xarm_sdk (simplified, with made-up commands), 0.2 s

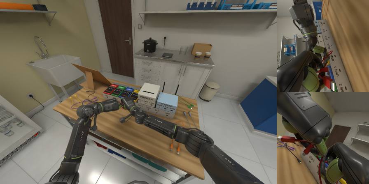R 590 161 116, 51 50 -70, 62 34 70, 0, tips 19 39 105, 20 50 106, 7 45 62, -10 43 56, -22 42 51. L 549 198 143, 81 9 -58, -14 99 -5, 0, tips 16 -35 106, 19 -56 107, 7 -45 63, -10 -43 56, -22 -42 51. Base. Head 4 39. Camera 108 7 628, 77 5 -63, 7 -100 0
right.set_servo_cartesian([590.4, 161.4, 115.9, 134.7, -8.0, 126.7])
right.set_gripper_position(0)
right.move_thumb(18.9, 39.4, 104.9)
right.move_index(19.6, 50.5, 106.3)
right.move_middle(6.8, 44.9, 62.5)
right.move_ring(-9.9, 43.0, 55.8)
right.move_little(-21.6, 41.8, 50.6)
left.set_servo_cartesian([549.2, 198.3, 143.3, -175.4, 54.5, -168.3])
left.set_gripper_position(2)
left.move_thumb(16.0, -35.1, 105.5)
left.move_index(19.0, -55.9, 107.4)
left.move_middle(6.6, -44.7, 62.9)
left.move_ring(-10.0, -43.2, 56.4)
left.move_little(-21.9, -42.2, 51.3)
base.move(0.0, 0.0, 0.0)
head.move(3.8, 39.0)

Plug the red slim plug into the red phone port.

right.set_servo_cartesian([590.5, 161.8, 116.1, 134.7, -8.0, 126.7])
right.move_thumb(20.3, 57.8, 92.7)
right.move_index(23.5, 32.7, 93.2)
right.move_middle(6.8, 44.9, 62.4)
right.move_ring(-10.0, 43.2, 55.6)
right.move_little(-21.3, 41.5, 50.7)
left.set_servo_cartesian([551.4, 206.1, 153.0, -181.9, 41.3, -172.1])
left.set_gripper_position(3)
left.move_thumb(19.6, -55.5, 92.7)
left.move_index(22.7, -37.0, 94.3)
left.move_middle(6.6, -44.8, 62.4)
left.move_ring(-10.0, -43.4, 56.2)
left.move_little(-21.5, -42.2, 51.4)
base.move(-0.1, -0.1, 0.0)
